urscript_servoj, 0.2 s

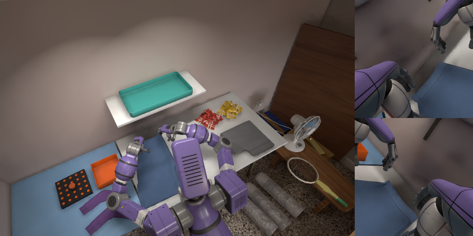R joints 112 35 -57 97 57 -74 28, 653 -82 117, 15 7 -99, 89 42 17, 56, tips 15 11 125, 21 82 125, 4 83 125, -12 83 121. L joints 107 33 -49 97 54 -78 25, 652 89 118, 16 -7 -98, -89 42 -18, 57, tips 15 -11 124, 21 -83 125, 4 -82 125, -12 -83 122. Torso joints 239. Base. Camera -222 251 1329, 60 -30 -74, -48 -88 -3
servoj([1.9629, 0.6186, -0.9894, 1.6876, 1.0003, -1.2854, 0.4905]) # right
rq_move(105) # right
set_thumb([0.015, 0.011, 0.125]) # right
set_index([0.021, 0.082, 0.125]) # right
set_middle([0.004, 0.083, 0.125]) # right
set_ring([-0.012, 0.083, 0.121]) # right
servoj([1.8759, 0.5837, -0.8529, 1.6976, 0.9400, -1.3609, 0.4323]) # left
rq_move(104) # left
set_thumb([0.015, -0.011, 0.124]) # left
set_index([0.021, -0.083, 0.125]) # left
set_middle([0.004, -0.082, 0.125]) # left
set_ring([-0.012, -0.083, 0.122]) # left
set_torso([0.239])
set_base([0.000, 0.000, 0.0000])

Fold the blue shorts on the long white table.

servoj([1.9900, 0.5602, -1.0008, 1.5639, 1.0136, -1.2871, 0.4372]) # right
rq_move(104) # right
set_index([0.021, 0.083, 0.125]) # right
servoj([1.9117, 0.5250, -0.8699, 1.5719, 0.9464, -1.3575, 0.3811]) # left
rq_move(105) # left
set_base([0.000, 0.000, -0.0001])
